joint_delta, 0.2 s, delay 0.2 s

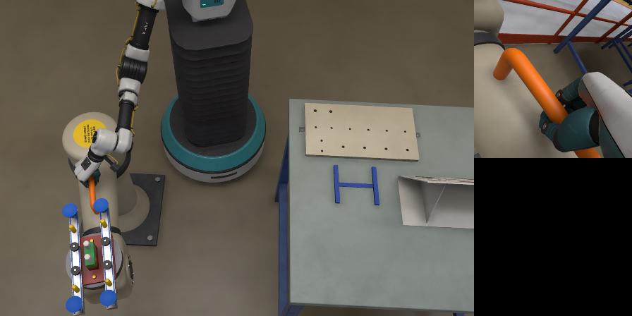R joints 31 26 57 -8 -67 60, 526 -555 783, 0 1 -100, 39 -92 0, 0, tips 22 44 122, 24 54 125, 5 35 117, -10 43 56, -22 42 51. Torso joints 343. Base. Camera 1437 -248 2524, -46 12 -88, 22 98 2

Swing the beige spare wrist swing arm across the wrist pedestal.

R510519474506504513500t498530483i495479490m500500500r500500500l501499501
